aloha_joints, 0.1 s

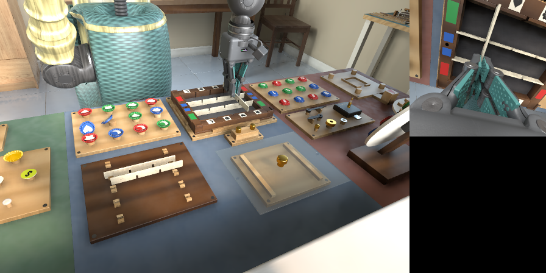R joints 156 0 58 105 -21 -64 66, 484 213 48, -2 1 -100, 0 -100 -1, 2. Torso joints 205. Camera 1049 -156 381, -70 37 -61, 41 91 7
[2.726, 0.002, 1.016, 1.836, -0.364, -1.112, 1.147, 0.02, 0.205]

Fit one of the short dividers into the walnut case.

[2.724, 0.001, 1.013, 1.836, -0.366, -1.109, 1.146, 0.00, 0.205]
